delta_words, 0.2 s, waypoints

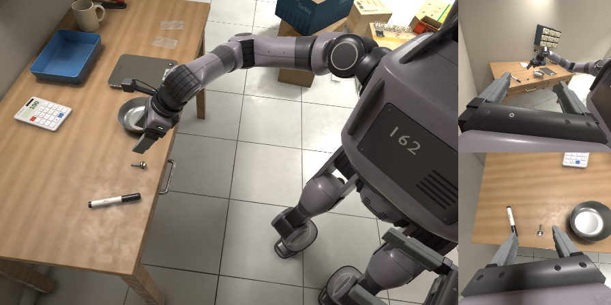R -190 634 475, -56 83 -5, -9 0 100, 70. L 231 438 115, -75 7 65, 66 0 76, 94. Camera 798, 4 83 56, 100 -5 0

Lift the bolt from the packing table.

R left 29 down 76 away 14 cw 13 tipright 8
